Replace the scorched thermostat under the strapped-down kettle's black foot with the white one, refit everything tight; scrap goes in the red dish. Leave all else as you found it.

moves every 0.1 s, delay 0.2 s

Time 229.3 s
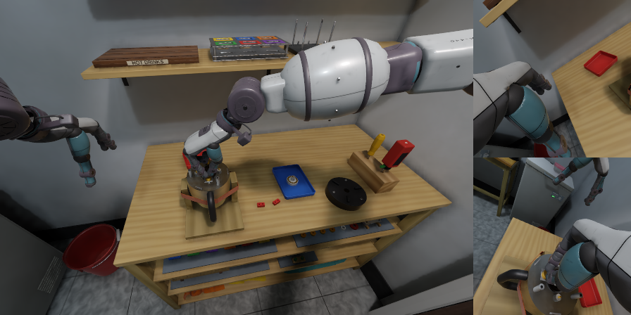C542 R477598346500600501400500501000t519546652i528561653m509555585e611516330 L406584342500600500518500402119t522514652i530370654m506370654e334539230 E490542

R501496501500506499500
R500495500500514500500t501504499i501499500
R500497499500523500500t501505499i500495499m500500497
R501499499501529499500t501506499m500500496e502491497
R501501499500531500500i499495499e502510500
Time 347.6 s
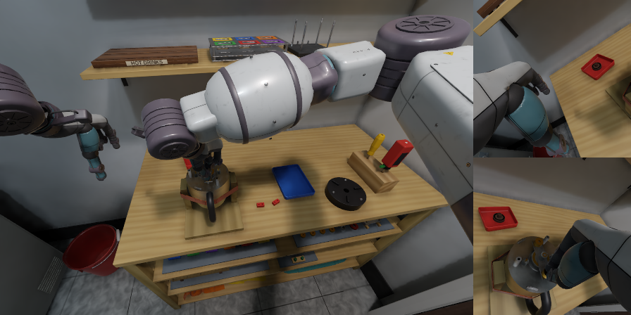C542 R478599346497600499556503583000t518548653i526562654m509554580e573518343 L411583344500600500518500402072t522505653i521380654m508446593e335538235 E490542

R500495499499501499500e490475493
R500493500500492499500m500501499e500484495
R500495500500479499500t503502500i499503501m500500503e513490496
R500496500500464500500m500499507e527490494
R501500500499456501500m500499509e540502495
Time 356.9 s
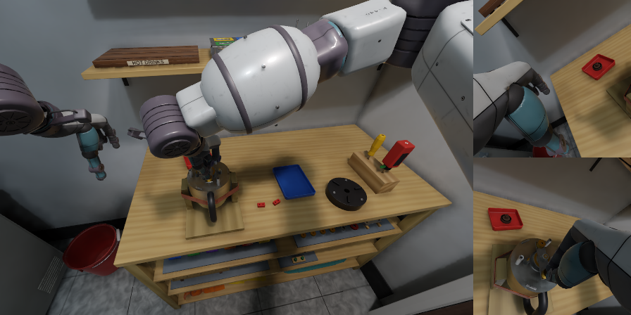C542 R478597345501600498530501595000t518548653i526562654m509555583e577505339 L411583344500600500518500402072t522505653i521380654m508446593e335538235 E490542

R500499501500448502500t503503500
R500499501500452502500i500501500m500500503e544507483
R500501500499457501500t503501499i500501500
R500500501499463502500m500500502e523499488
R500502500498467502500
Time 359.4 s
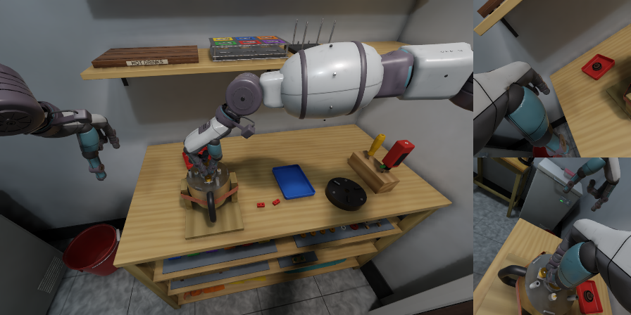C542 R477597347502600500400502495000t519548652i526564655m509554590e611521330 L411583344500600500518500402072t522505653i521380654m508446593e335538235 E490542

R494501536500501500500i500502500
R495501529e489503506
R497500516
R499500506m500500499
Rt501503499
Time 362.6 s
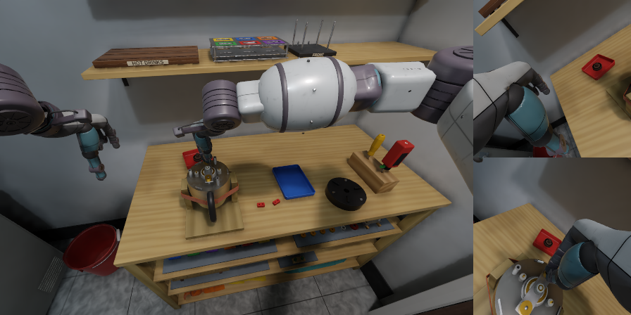C542 R474598364499600499464500593000t518547653i526559653m509555580e602530336 L411583344500600500518500402072t522505653i521380654m508446593e335537235 E490542

R503515498499555497500t504507499i499502501m500500504e441502516
R502515497498555497500t504505499i499504501m500500505e438481512
R501515496498554497500m500500505e436455505
R501510497498543497500m500500505e449456500
R501502497498522497500i499503501e472474498
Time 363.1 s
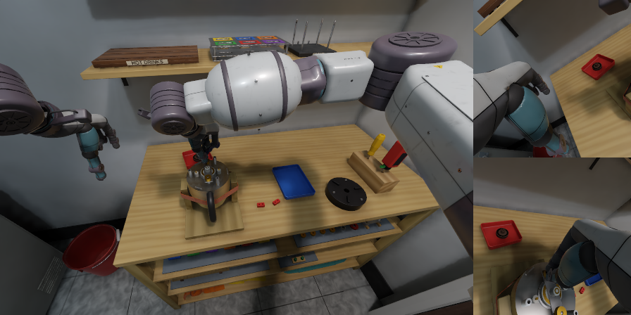C542 R474598364496600500556502583000t518547654i526561654m509555587e576526343 L411583344500600500518500402072t522505653i521380654m508446593e335538235 E490542

R502497497498504498500m500500502
R502494498499494499500m500500502
R501494499500480500500t503505499i500499500m500500501
R500496500500463500500t503506499i500497499m500500499e528490494
R501499501500451500500t503507499m500500497e544490491
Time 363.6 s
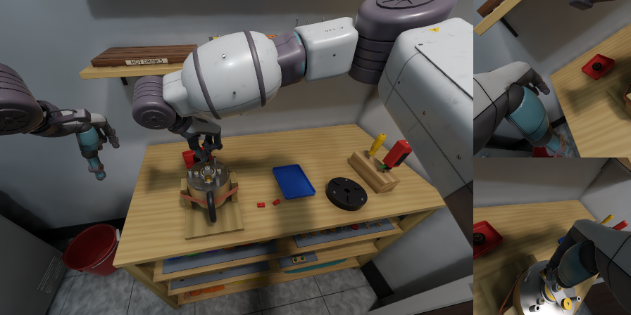C542 R475596363498600499573502568000t518548653i525564655m509554592e564513342 L411583344500600500518500402072t522505653i521380654m508446593e335537235 E490542

R501500502500446500500t504508498i501494498m500500496e552493489
R501501501499445501500t504507498i501495498m500500496
R501499501499445501500t504506499i501495499m500500496e557506485
R501499501500448502500t503503499i501498499m500500498e552506484
R500500501500452502500
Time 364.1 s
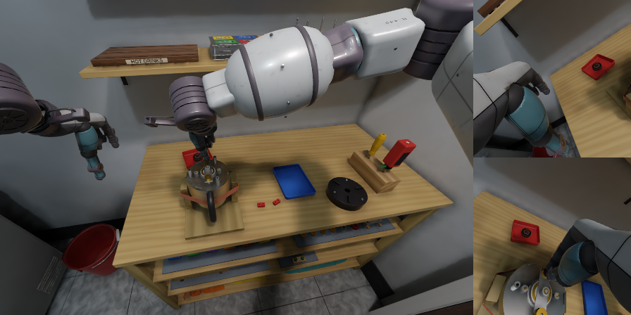C542 R475595363501600498493502600000t518550653i525564655m509555587e585509338 L411582344500600500518500402072t522505653i521380654m508446593e335537235 E490542

R500502500499455502500t503502499m500500501
R499501501499460502500t502503499e524506491
R499499502500465502500m499500500
R499499501500468501500m500500499
R500500501499469501500
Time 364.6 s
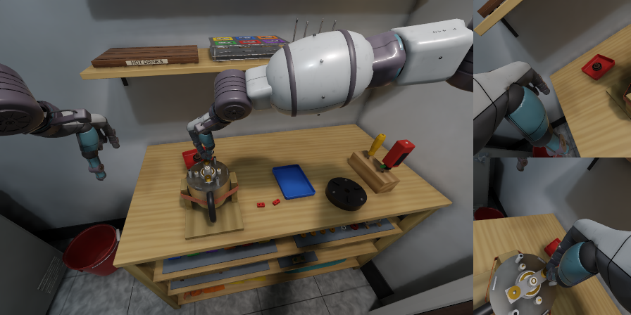C542 R475596363503600499424502564000t519550653i526565655m509555587e604512332 L411583344500600500518500402072t522505653i521380654m508446593e335537235 E490542

R500500501499469501500
R499500501499469501500t502502499e503533505
R499502500499472501500i500498500e500544507
R500510500499482501500
R500515500499494501500
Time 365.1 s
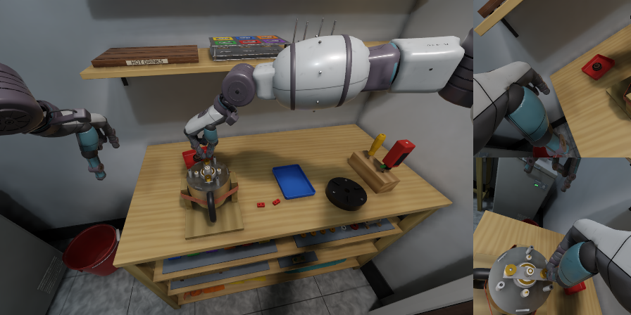C542 R474596363502600501401502514000t519550653i526565655m509554586e607520332 L411583344500600500518500402072t522505653i521380654m508446593e335538235 E490542

R500514500499504500500
R500513499499512499500t503506499i501497499
R501513500500521499500t503508498i501495498m500500497
R502513500499528499500m500500496
R502513500499531500500t504508498i501492497e503495498
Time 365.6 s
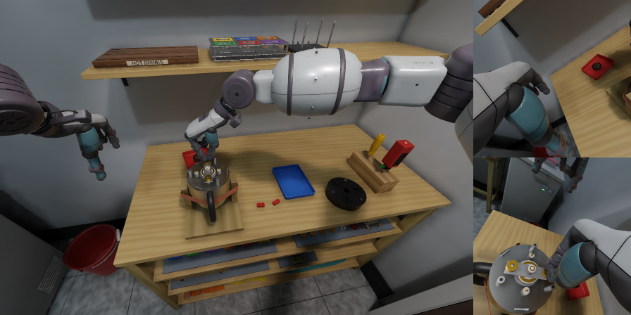C542 R474599364501600500401501515000t518549653i526563655m509555586e607528334 L411583345500600500518500402072t522505653i521380654m508446593e335538236 E490542

R502513499499534499500t504508498m500500497e499501501
R502513499500536499500e493505504
R502513499500537499500t504509498i500491497m500501497e489503506
R502513498499540499500e482502509
R501513498499544499500e471503513
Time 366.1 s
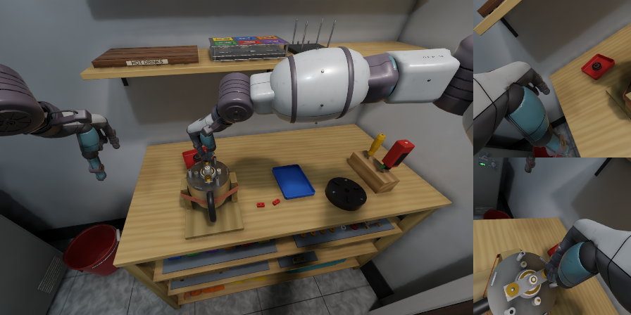C542 R474598364501600499426501567000t518549653i526563654m509555580e607524333 L411583344500600500518500402072t522505653i521380654m508446593e335538235 E490542

R501513499500548499500e461504516
R501513498500552498500e453502518
R500513498499554498500e445504518
R500513498499555498500e443510517
R499513497499555498500e441499513
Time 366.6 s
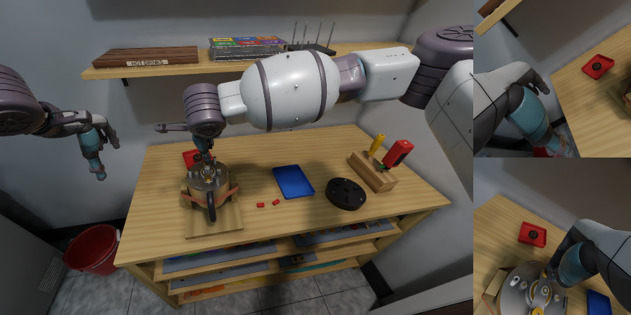C542 R475599364499600498499502600000t517550653i525563655m509556579e592523339 L411583345500600500518500402072t522505653i521380654m508446593e335538236 E490542

R499513497499555498500e438475507
R498509497500545498500e443456499
R498501498500525498500e464462495
R499496499499506498500 Le500499499
R500493500499494499500
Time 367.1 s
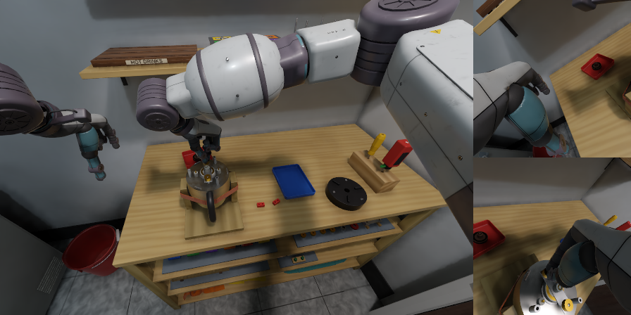C542 R475598363497600500576502565000t517550653i525564655m509556579e566514343 L411583344500600500518500402072t522505653i521380654m508446593e335538235 E490542

R501495499500482500500t504504499i500498499m500500502e512491497
R500494501501464500500t504503500i500499500m500499506e528487494
R501499501500450500500t504506499i500496499m500499507e546499494
R501500501500444501500t504508498i501493498m500500502
R501501501500444501500t504506498i501495498e560509490
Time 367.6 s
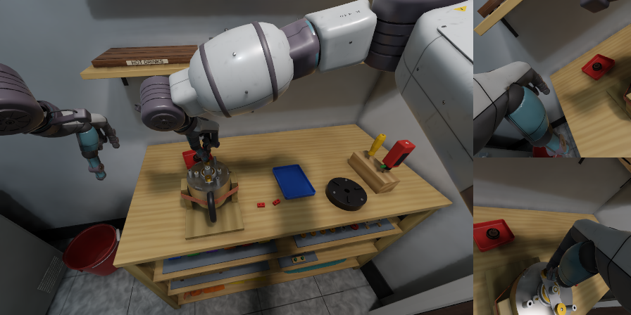C542 R475596363500600498550501587000t518550653i525565655m509555582e568506340 L411583344500600500518500402072t522505653i521380654m508446593e335538235 E490542

R501499502500445502500t503501500i500501500m500500502e558507486
R500500501500447502500t503500500m500499505
R500500501500452502500i500503501m500499507e544508486
R499500501499456502500m500500505
R499500501499461502500m500500504
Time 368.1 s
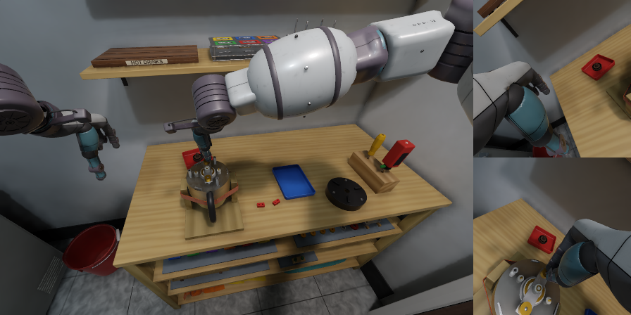C542 R475596363502600499457502590000t518548654i525563655m509554587e595509335 L411583344500600500518500402072t522505653i521380654m508446593e335538235 E490542

R500501501499465502500t502503499i500499500e516505494
R500501501499468502500t502503499m500500501
R499499501499469502500t502504499i500497499m500500499
R499500501499469501500t502504499i500496499m500500497
R499500501500470501500m500500496e503538506
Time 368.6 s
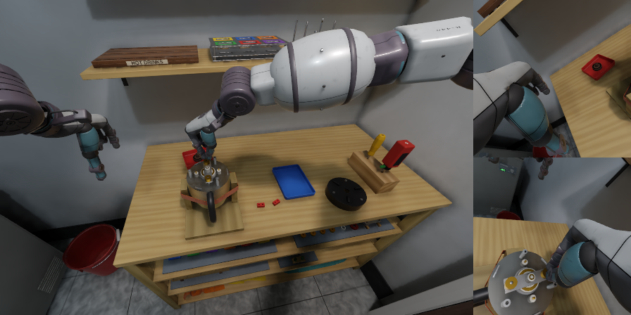C542 R474596363502600500411502545000t519549653i525565655m509554592e605512331 L411583344500600500518500402072t522505653i521380654m508446593e335538235 E490542

R499501500499470501500t502504499i501497499m500500496e502554508
R500502500499474501500m500500497e499551507
R500500501499485500500
R500500500m500500498
hold
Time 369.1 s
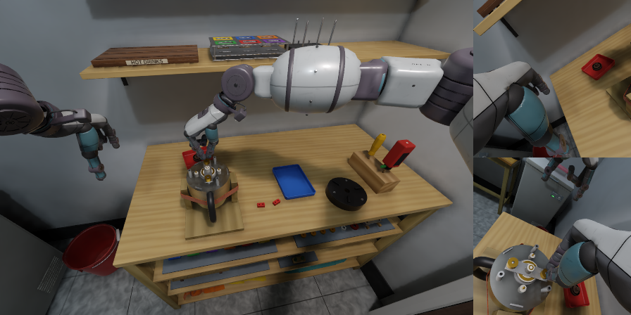C542 R474596363501600501400501496000t519550653i526565655m509554587e606530333 L411583344500600500518500402072t522505653i521380654m508446593e335538234 E490542

hold
hold
Rt501503499i500498499
hold
R500501500
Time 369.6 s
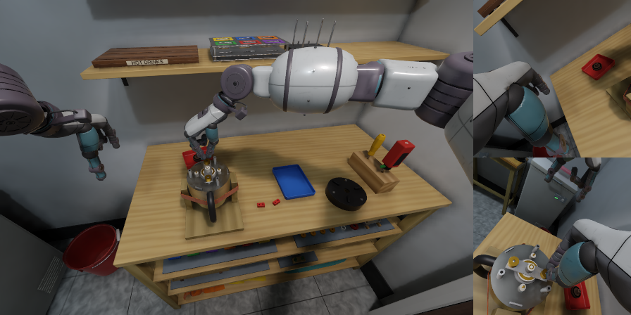C542 R474596364502600500400502495000t519550653i526565655m509554585e606532334 L411583344500600500518500402072t522505653i521380654m508446593e335538235 E490542

hold
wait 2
R501500500500514500500t502502499
R501501501500526500500
R501506500500522501500
R501513499500510501500t501502499
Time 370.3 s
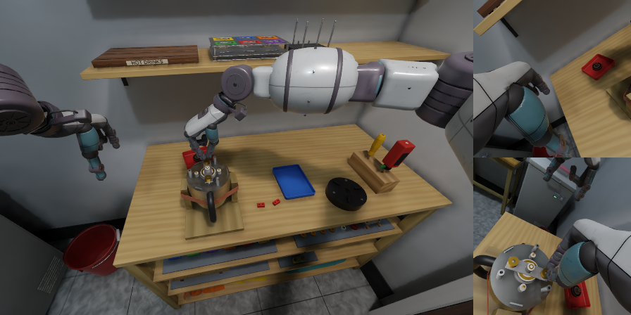C542 R474596363502600500400502502000t519550653i526566655m509554585e607531334 L411583344500600500518500402072t522505653i521380654m508446593e335538235 E490542

R500515500500506500500
R501514501500510499500i501495499
R502514500500519499500t502506498i502493498e502512500
R503514500500528499500t502508498i501493498m500501497e504521500
R503514500499533499500i501493497m500500496
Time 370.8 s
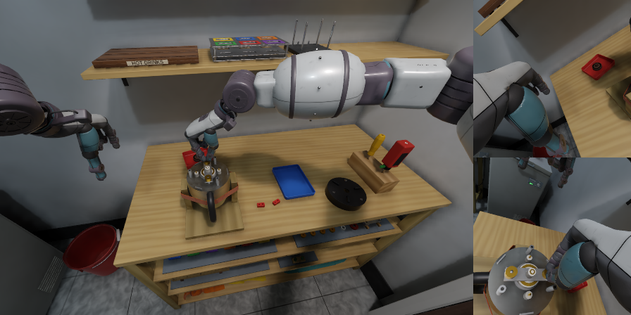C542 R474599364501600500404501528000t519548653i526563654m509554585e608529333 L411583345500600500518500402072t522505653i521380654m508446593e335538235 E490542

R503514499499536499500t502509498i500492497
R503514499499539498500m500500497
R503514498499542498500e477505511
R502514498499546498500m500501498e466503515
R502514498499549498500t503509498i501490497m500501498e458503517
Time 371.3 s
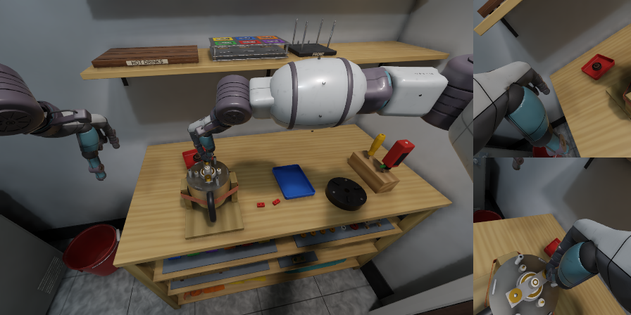C542 R474598364500600499435501576000t519549653i526563655m509554581e607533334 L411583344500600500518500402072t522505653i521380654m508446593e335538235 E490542

R502514498499550498500e451506517
R501514497499550497500e447508517
R501514497498550497500e444497515
R500514497498551497500e441472511
R500514497498551497500e438449504
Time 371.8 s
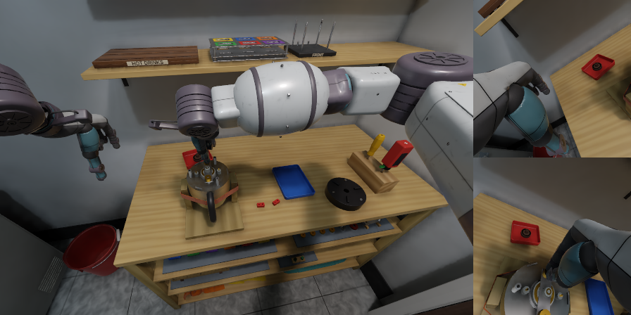C542 R475599364497600499515502599000t519550653i525563655m509556578e587533342 L411583345500600500518500402072t522505653i521380654m508446593e335538236 E490542

R500510497499541497500e447446498
R499502497499522497500e466457495
R499496498499505498500e484472495
R500494499499495499500e499483496
R501493499499483500500e512487496
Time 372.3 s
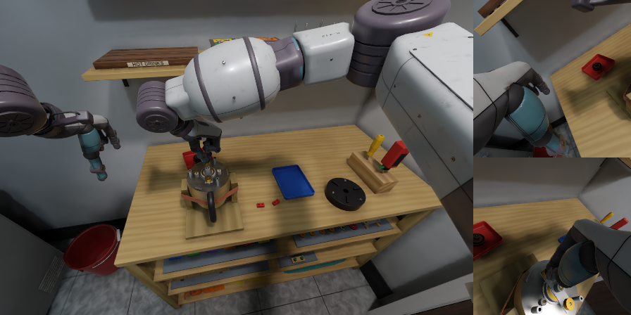C542 R475599364498600500577502564000t519550653i525564655m509556578e563512343 L411584345500600500518500402072t522505653i521380654m508446593e335538236 E490542

R501496499499467500500t503505499i500497499m500500503e527491495
R500498500500455500500m500499505e542500495
R501500501500450501500m500499506
R501502502500449501500t503507498i501495498m500499505e554508491
R501500502500449501500t503507498i501494498m500500501
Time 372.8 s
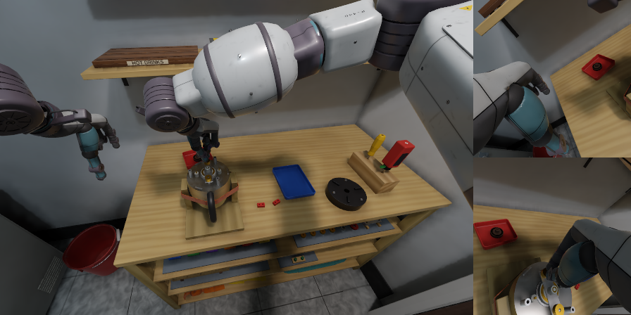C542 R475596363500600498545502589000t519549653i525564655m509555581e572506340 L411583345500600500518500402072t522505653i521380654m508446593e335538235 E490542

R500499501500450501500t503506499i501495499m500500498e551507487
R500500500500451502500t503504499i501497499m500500498e547508486
R500499500500453502500m500500501
R501500501499459502500t502500499i500502500m500500504e530507490
R500500502499463502500m500500506
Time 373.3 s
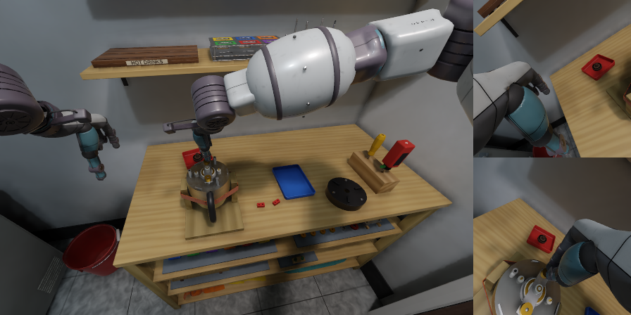C542 R475596363502600499459502591000t519550653i525564655m509555583e596509334 L411583344500600500518500402072t522505653i521380654m508446593e335538235 E490542

R499500502499466502500m500500506
R499500501499468501500t502504499i500502500e508506498
R499499501500469501500
R499501501500472501500e506525503
R500509501499483501500m500500499e506532504
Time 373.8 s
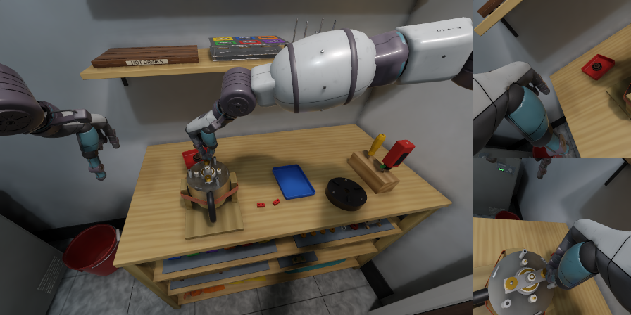C542 R475596363502600499411502546000t519547653i526563654m509554590e605512331 L411583344500600500518500402072t522505653i521380654m508446593e335538235 E490542

R500515501e501524504
R500514500499504500500
R501514499499512500500t502505499i500502501
R501515499499520499500t502507498i500501500e502504500
R502515500499527499500m500500499e501518502
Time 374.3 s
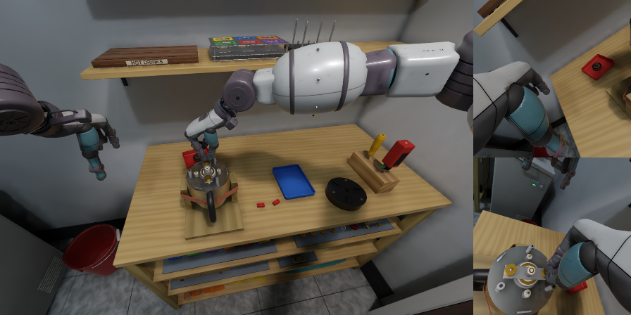C542 R474598364501600500403501524000t519546653i526561654m509554590e607521333 L411583344500600500518500402072t522505653i521380654m508446593e335538235 E490542

R502515500499531499500t502507499e500519503
R503515500499534499500
R503515499499538498500m500500499
R502515499499542498500t503505499i499503501m499500500e476504512
R502515499499546498500i499503501m500500502e466503515
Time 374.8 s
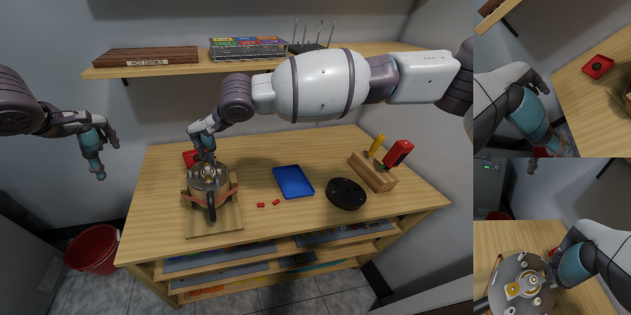C542 R474599364500600499424500565000t519547654i527561654m509554589e607524333 L411583345500600500518500402072t522505653i521380654m508446593e335538235 E490542

R502515499499549498500t503503500m500500503e457503517
R501515499499551498500e451504518
R501516498499551498500m500500502e447505517
R501516498498551498500e446508515
R500516498498551498500e444492511
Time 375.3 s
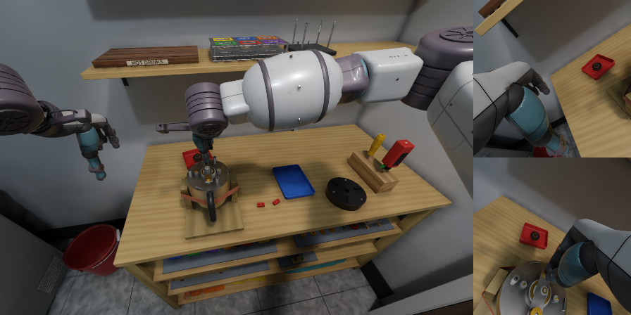C542 R475598364498600499495501600000t519547654i526562654m509554591e591524340 L411583344500600500518500402072t522505653i521380654m508446593e335538236 E490542

R500516498498551498500e441471505
R500512498498543498500e450476502
R500505498498525498500e474490501
R500499499499507499500t502503499e492496500
R501496500499495499500
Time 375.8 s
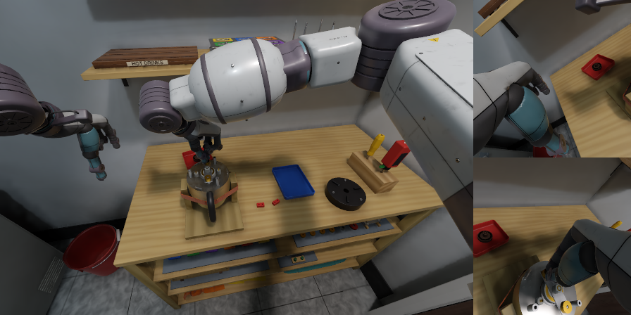C542 R475599364497600500573502569000t519548654i526563655m509554592e566516343 L411583345500600500518500402072t522505653i521380654m508446593e335538236 E490542

R501494500500484500500
R501496500500466500500t502504499i500498499e528492495
R500498501500451501500e543490491
R501500501500445501500t502503499i500499500m500500499 Le500500500
R501499502500444502500t502503499i499502500m499500500e558498486
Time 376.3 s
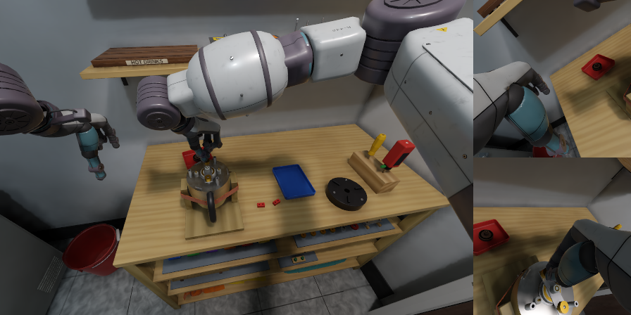C542 R475596363499600498559502580000t520548654i525564655m509554592e569512341 L411583344500600500518500402072t522505653i521380654m508446593e335538235 E490542

R502504500499445501500m500500501
R499496502500447502500m500500501e552505484
R500500501500452502500e544507486
R500500501500456503500t502503499 Le500500500
R499500501500460502500
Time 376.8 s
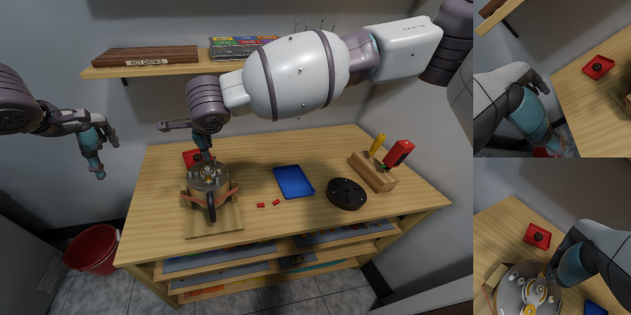C542 R475596363502600498467503594000t519547654i525563654m508554593e595512335 L411583344500600500518500402072t522505653i521380654m508446593e335538235 E490542

R499497501500464502500i500502501
R500503500498468501500t502504499
R499500502499469502500
R499499502499469502500t501504499i501500500m500500499
R499500500499470501500t501505499i500499500m500500498e504537505
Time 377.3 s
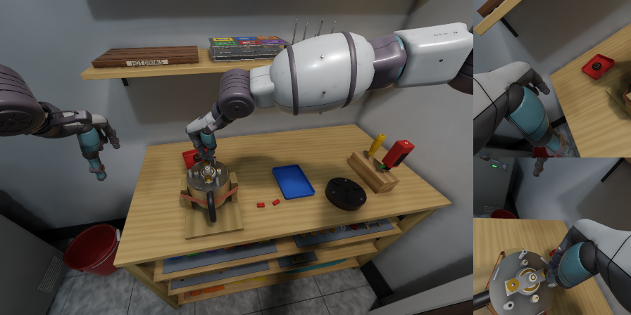C542 R475597363503600500414503551000t520547653i525564655m508554593e606514332 L411583344500600500518500402072t522505653i521380654m508446593e335538235 E490542

R499500500499470501500t502504499m500500497e501551507
R500502500499473501500e497551507
R500499501499484501500t502504499i501497499m500500498
Ri501497499m500500497
R499499499m500500497
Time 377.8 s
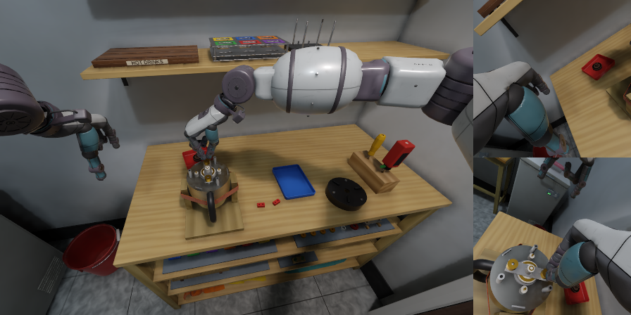C542 R474596364501600501400501500000t520549653i525565655m508554590e607532334 L411583344500600500518500402072t522505653i521380654m508446593e335538235 E490542

Ri500498499m500500497
hold
hold
R501501501500510499500m500500499
R501502501500524498500
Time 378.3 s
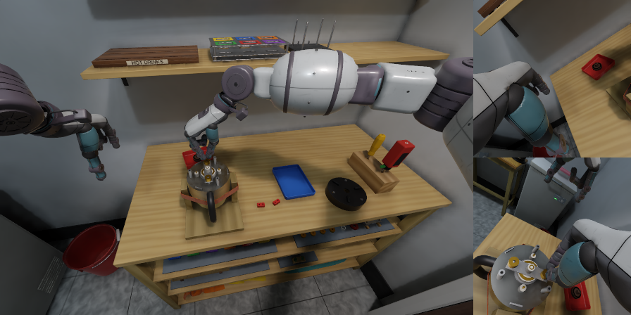C542 R474596364501600500400501495000t520549653i526565655m509554586e606534334 L411583344500600500518500402072t522505653i521380654m508446593e335538235 E490542

R501506500500523499500t501503499
R500512499
R500515500501506500500
R501516500500509500500
R503517500500517499500i501500500e503505499
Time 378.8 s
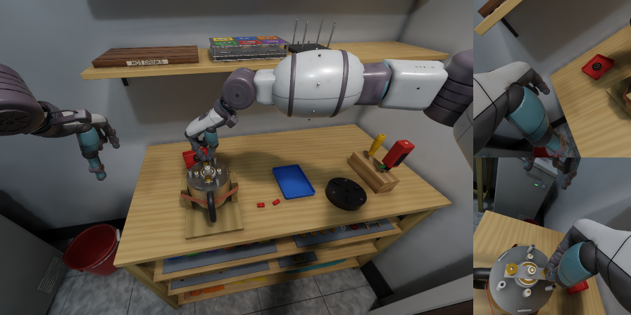C542 R474598364502600499402502520000t520549653i526565655m509554585e608531333 L411583344500600500518500402072t522505653i521380654m508446593e335538235 E490542

R503517500499526498500t501504498e502504500
R503517501499532498500
R503517500499536498500t501503498i500501500
R504517500499538498500t501503499
R504517499499541498500e480505510
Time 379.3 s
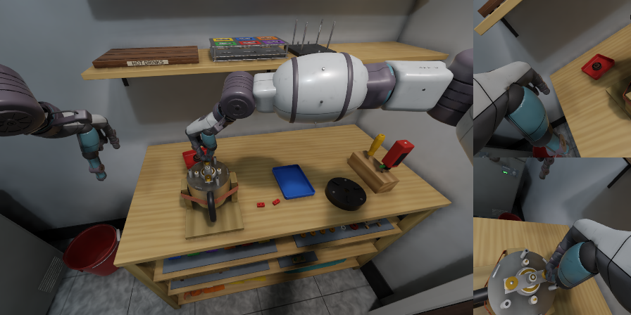C542 R474598364501600500415501553000t520548653i527563654m509554585e608530334 L411583345500600500518500402072t522505653i521380654m508446593e335538236 E490542

R503517499499545498500e468504514
R503517498499549497500i500501501e459504517
R502517497499550497500e451505518
R502517497498551497500e447507518
R502517497498551497500t501503499e445509516
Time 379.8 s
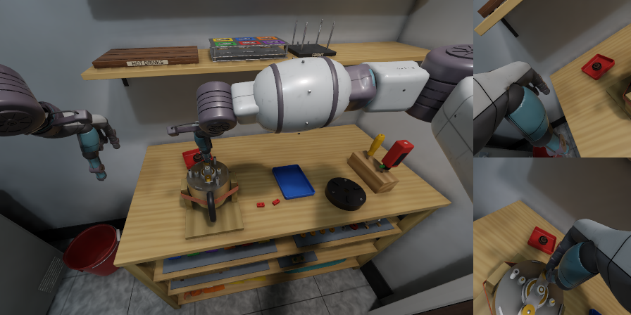C542 R474598365499600499476500597000t520548652i527563654m509554585e597530338 L411584345500600500518500402072t522505653i521380654m508446593e335538236 E490542

R501517496498550497500i500502500e442490512
R499517496498550497500t501503499e438463506
R500515496497544498500e444454500
R499507497497527498500i500502501e465470498
R500501498498508498500e488485498
